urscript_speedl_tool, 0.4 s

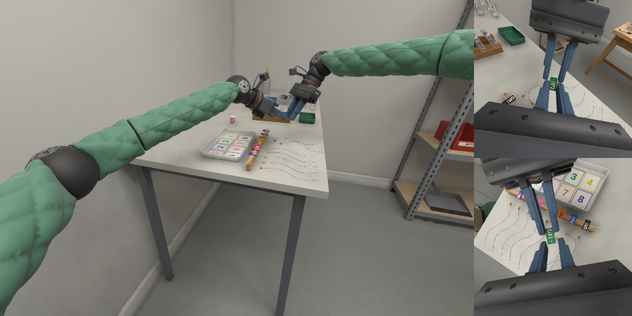R 203 232 780, -49 85 -20, -37 0 93, 22. L 167 226 765, 80 51 32, 37 0 -93, 14. Camera 347, 0 47 88, 100 0 0

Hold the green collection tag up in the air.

speedl(in_tool([-0.028, -0.004, -0.008, 0.03, -0.12, -0.10]), a=5) # right
rq_move(214) # right
speedl(in_tool([-0.039, -0.004, -0.054, -0.10, 0.06, 0.11]), a=5) # left
rq_move(231) # left
